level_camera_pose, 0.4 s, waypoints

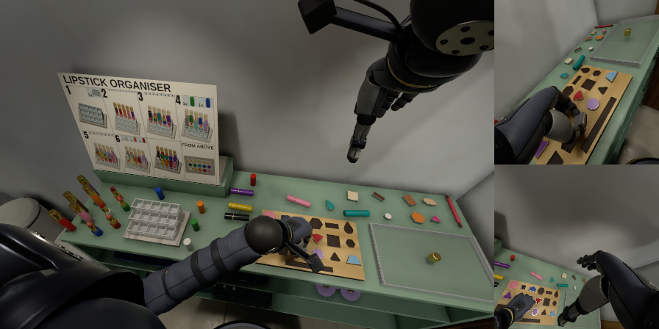R 173 227 272, 0 100 0, 41 0 91, 96, tips 15 -12 123, 21 106 124, 4 106 125, -13 107 122, -28 104 102. L 144 607 230, 17 97 -14, -65 0 -76, 8, tips 15 -32 124, 16 -65 125, 7 -44 66, -10 -42 58, -22 -41 52. Base. Camera 642, 0 75 66, 100 0 0
R543557318500600500541500591096t500500500i500500500m500500500r500500500l500500500 L536652307517597486435500424008t500500500i500500500m500500500r500500500l500500500 B500500500

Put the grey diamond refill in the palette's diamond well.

L536653307519596482433499425000t500495498i501505499l501500500
